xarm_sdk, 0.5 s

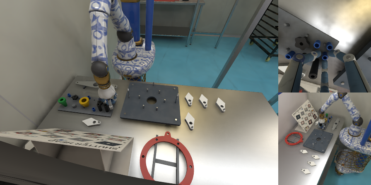R 502 -2 32, 0 1 -100, 1 100 1, 24, tips 0 -20 146, 17 10 147, -17 10 147. Base. Camera 924 245 620, -67 -12 -73, -16 99 -1
arm.set_servo_cartesian([501.9, -1.9, 31.7, 179.6, 0.3, 179.5])
arm.set_gripper_position(144)
arm.move_thumb(0.0, -19.8, 146.3)
arm.move_index(17.4, 10.2, 147.0)
arm.move_middle(-17.4, 10.2, 147.0)
base.move(0.0, 0.0, 0.0)

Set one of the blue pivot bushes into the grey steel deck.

arm.set_servo_cartesian([502.1, -1.8, 31.2, 179.6, 0.3, 179.5])
arm.set_gripper_position(78)
arm.move_thumb(0.0, -14.3, 146.7)
arm.move_index(12.4, 7.2, 147.0)
arm.move_middle(-12.5, 7.2, 147.0)
base.move(-0.1, 0.2, 0.0)
